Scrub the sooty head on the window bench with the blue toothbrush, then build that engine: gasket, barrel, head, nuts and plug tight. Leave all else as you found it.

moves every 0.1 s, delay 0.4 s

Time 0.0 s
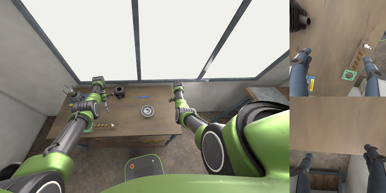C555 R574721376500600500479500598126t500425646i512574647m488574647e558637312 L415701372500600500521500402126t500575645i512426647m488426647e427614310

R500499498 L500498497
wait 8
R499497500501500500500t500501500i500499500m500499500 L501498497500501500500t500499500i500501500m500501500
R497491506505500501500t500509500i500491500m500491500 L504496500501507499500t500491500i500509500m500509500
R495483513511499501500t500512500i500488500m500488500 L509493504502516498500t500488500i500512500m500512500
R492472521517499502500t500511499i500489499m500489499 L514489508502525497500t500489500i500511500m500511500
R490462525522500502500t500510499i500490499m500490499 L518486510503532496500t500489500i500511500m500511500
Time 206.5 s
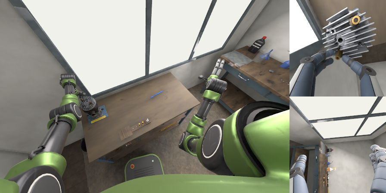C555 R622622391547500588500400500126t500413639i512586640m488585640e562653278 L360686375487596524516526405020t500519645i512482646m488482646e404612303

L500500500501435483500
L501501500500434483500
L500501500499434485500
L500500500498434486500
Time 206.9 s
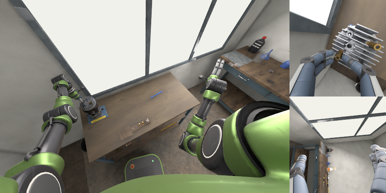C555 R622622391547500588500400500126t500413639i512586640m488585640e562653279 L360686376486597521587522456020t500519645i512482646m488482646e399612300

L500500499497434488500
L501500499497434490500
L501501500498434492500
L501501500498433494500
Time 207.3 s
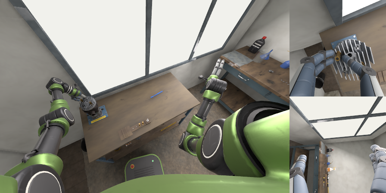C555 R622622391547500588500400500126t500413639i512586640m488585640e563653278 L360686376492599510594505533020t500519645i512482646m488482646e398617295

L500500500499433496500
L500499500499436498500
L500499500500450499500
L501500500500467500500
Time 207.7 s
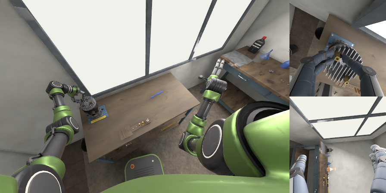C555 R622622391547500588500400500126t500413639i512586640m488585640e562653279 L360687376497600502550499586020t500519645i512482646m488482646e404628288

L501500499500483500500
hold
hold
hold
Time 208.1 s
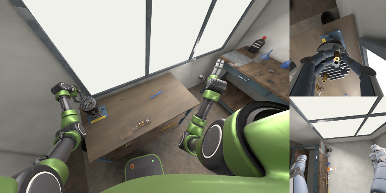C555 R622622391547500588500400500126t500413639i512586640m488585640e562653279 L359687377500600500478500598020t500519645i512482646m488482646e409633286

hold
L500499498500503500500t500495500i500504500m500504500
L500499499500506500500
L500499499500508500500t500495500i500505500
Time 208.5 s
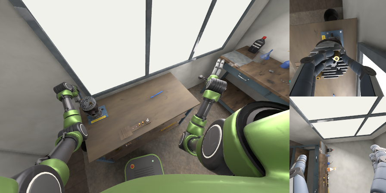C555 R622622391547500588500400500126t500413639i512586640m488585640e562653279 L360687377500600500473500596020t500519645i512482646m488482646e410633286

L500499499500512500500t500495500i500505500m500504500
L501500498501528501500t500495500i500505500m500504500
L501499498501547501500t500495500i500505500m500504500
L502499498502560502500t500500499i500505500m500504501
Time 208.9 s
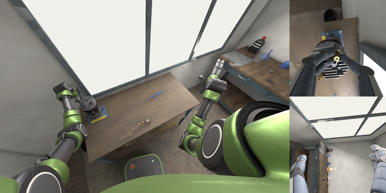C555 R622622391547500588500400500126t500413639i512586640m488585640e562653279 L360687377500600500478500598012t500514645i512486646m488486646e409633286

L501499498503566503500t500501499i500505500m500504500
L502499497504567505500i500503500m500505500
L501498498504567507500t500497499i500502499m500501499
L502498498504567509500t500491497i500505497m500503498
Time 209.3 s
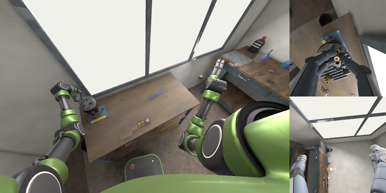C555 R622622391547500588500400500126t500413639i512586640m488585640e562653279 L360687376498600501534500594005t500512646i512491647m488490647e405630287

L502498498503567511500t500486495i500508496m500506497
L502498497503566513500t500486494i500509496m500509496
L501498497502566514500
L500498497501566515500
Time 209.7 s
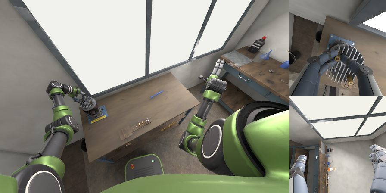C555 R622622391547500588500400500126t500413639i512586640m488585640e562653279 L360687376493599508587502549003t500513645i512493647m488492646e399620293

L500498497499566517500t500489495
L499498497497565517500i500509496
L499498498494565517500
L498497499492565516500
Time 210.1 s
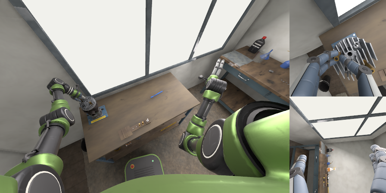C555 R622622391547500588500400500126t500413639i512586640m488585640e562653279 L360687376488597519594517472001t500510645i512493646m488492646e398613299

L498497500490565515500
L498497500488565513500
L498497501487565512500
L498497501486566510500
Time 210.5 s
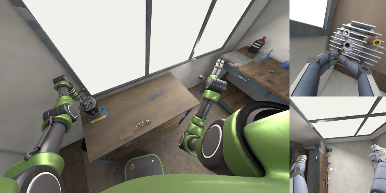C555 R622622391547500588500400500126t500413639i512586640m488585640e562653279 L360687375487596525542528414000t500510644i512493646m488493646e402611303

L499496502486566508500
L499496502487567506500
L499496502488567505500
L499496502490568504500
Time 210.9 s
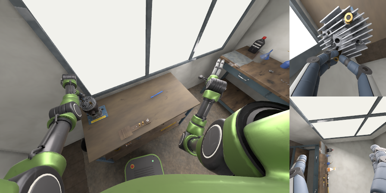C555 R622622391547500588500400500126t500413639i512586640m488585640e563653279 L360687375493598519465515408000t500510644i512494646m488493646e408613304

L500496502492568502500
L500496501494568501500
L500496501495567500500
L500496501496567499500
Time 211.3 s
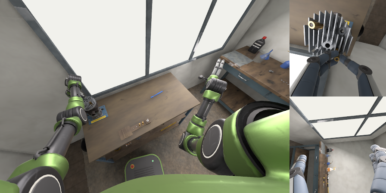C555 R622622391547500588500400500126t500413639i512586640m488585640e563653278 L360687375500600505405501470000t500511645i512494646m488494646e412621300

L500496501498564498500
L500496501500545499500t500487494i500507497m500505498
hold
hold
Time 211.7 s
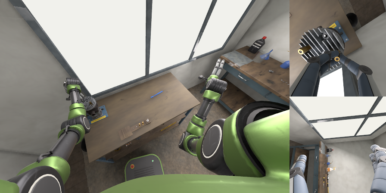C555 R622622391547500588500400500126t500413639i512586640m488585640e563653278 L360687376503600497408504540000t500512645i512494646m488494645e413629292

L500496500501502501500
hold
hold
L501496499501495500500t500491496i500506497
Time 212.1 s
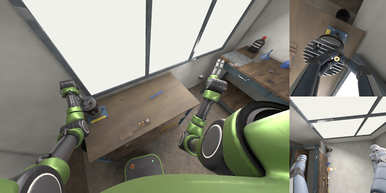C555 R622622391547500588500400500126t500413639i512586640m488585640e563653278 L360687376502600495430505572000t500511645i512494646m488494646e412631289

L501497498501489500500t500497499i500502499m500502499
L501496498502474501500t500501500i500499500m500499500
L501496498502460503500t500502500i500498500m500498500
L501497497503446503500t500503500i500497500m500497500
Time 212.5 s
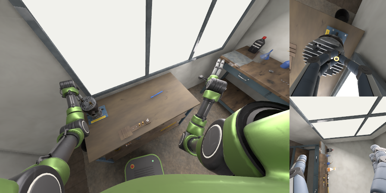C555 R622622391547500588500400500126t500413639i512586640m488585640e563653278 L359687376502600496429504570000t500510645i512493646m488493646e412631289

L501499497505439503500t500504500i500496500m500497500
L501499497506434502500t500508500i500490500m500492500
L500499497507433502500t500508500i500489500m500493500
L500499497509433500500t500503500i500493500
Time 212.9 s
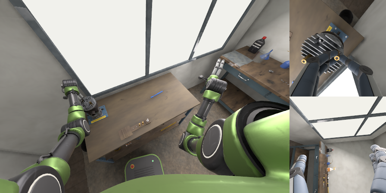C555 R622622391547500588500400500126t500413639i512586640m488585640e562653279 L359686376501600500404501528007t500514645i512491647m488490646e413629292

L500499496510433499500t500499500i500498500
L501498496512433497500i500501500
L501496495513434496500
L501496496514435494500
